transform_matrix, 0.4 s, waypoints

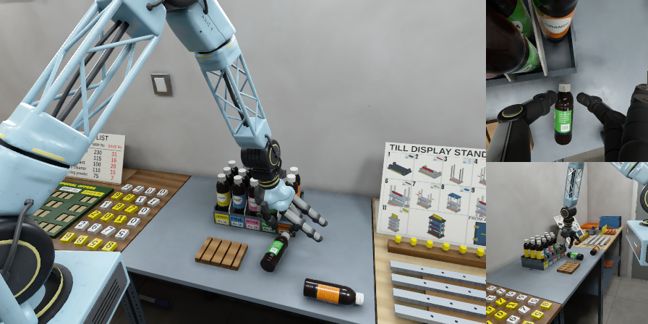R 544 -420 79, 12 -21 -97, -41 -90 14, 35, tips 0 -30 176, 30 121 160, 0 28 178, -30 125 157. Base. Camera -229 -406 717, 88 11 -47, 9 -99 -6
matrix: 0.902 -0.414 0.123 0.544 -0.384 -0.899 -0.210 -0.420 0.197 0.142 -0.970 0.079; gripper: 0.035; thumb: 0.000 -0.030 0.176; index: 0.030 0.121 0.160; middle: 0.000 0.028 0.178; ring: -0.030 0.125 0.157
base: 0.000 0.000 0.000

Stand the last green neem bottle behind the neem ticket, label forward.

matrix: 0.901 -0.416 0.123 0.546 -0.385 -0.898 -0.213 -0.421 0.199 0.144 -0.969 0.059; gripper: 0.036; index: 0.030 0.126 0.156; middle: 0.000 0.027 0.178
